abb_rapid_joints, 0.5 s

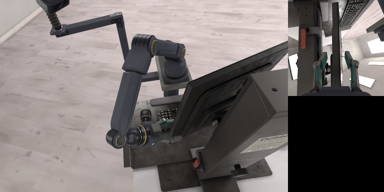R joints 33 47 5 78 32 105 -128, 482 -76 318, -31 81 -50, -94 -20 27, 52. Camera 881 -149 959, -67 -2 -74, 9 99 -11
MoveAbsJ [33.4,46.7,4.9,78.2,31.8,104.5,-128.0], vmax, fine, tool0;
g_MoveTo 52.1;

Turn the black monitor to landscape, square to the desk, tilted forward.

MoveAbsJ [33.3,46.0,5.0,80.0,31.7,103.4,-128.6], vmax, fine, tool0;
g_MoveTo 12.1;
